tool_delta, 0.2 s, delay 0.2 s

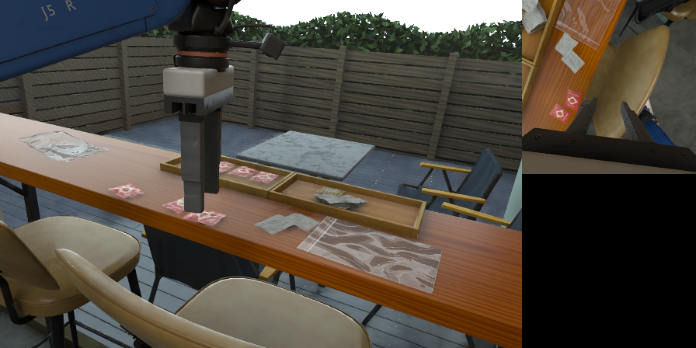R -68 205 471, 1 100 -2, -18 -2 -98, 57. Camera 304, 2 34 94, 100 -6 0

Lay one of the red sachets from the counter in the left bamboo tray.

R463402523501499519500
